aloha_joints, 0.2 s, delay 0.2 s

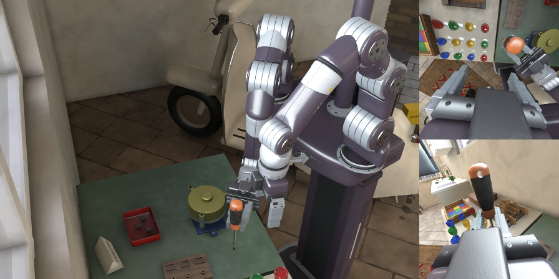R joints -40 24 77 76 0 -82 0, 433 120 250, 77 63 -10, 63 -77 -1, 26. L joints 1 2 27 105 1 45 -24, 395 191 357, 1 -2 -100, -38 -92 1, 94. Torso joints 840. Base. Camera 979 790 1246, -44 -64 -63, -83 56 0
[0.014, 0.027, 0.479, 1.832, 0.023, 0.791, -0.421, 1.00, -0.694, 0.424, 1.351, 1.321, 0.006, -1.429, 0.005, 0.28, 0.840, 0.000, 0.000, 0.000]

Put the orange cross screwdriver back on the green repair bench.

[0.242, -0.073, 0.536, 1.979, 0.011, 0.692, -0.065, 1.00, -0.522, 0.230, 1.315, 1.574, 0.012, -1.197, 0.026, 0.00, 0.840, 0.000, 0.000, 0.000]
